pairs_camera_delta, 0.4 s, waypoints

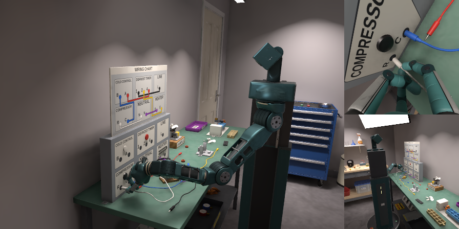R -202 339 1231, -58 70 43, 69 70 -20, 16, tips 0 29 106, 9 5 149, -8 5 149. Base. Camera 1504, 3 -98 -21

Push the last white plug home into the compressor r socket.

position x=-2 y=+2 z=+1 rotation rx=+0.0 ry=+0.0 rz=+0.1 grip=+5 index index_x=-21 index_y=-12 index_z=-16 middle middle_x=+20 middle_y=-12 middle_z=-16 | base forward=+0 left=+0 turn_left=+0.0
